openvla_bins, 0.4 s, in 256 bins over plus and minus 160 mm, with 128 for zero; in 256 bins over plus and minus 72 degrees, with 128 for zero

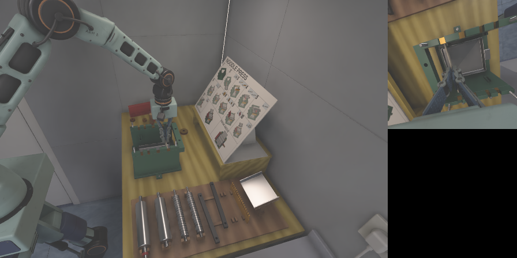R -123 38 892, -4 79 62, -96 13 -24, 3. Base. Camera 700, 4 -79 -62

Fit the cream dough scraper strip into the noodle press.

128 130 130 128 128 128 0 128 128 128
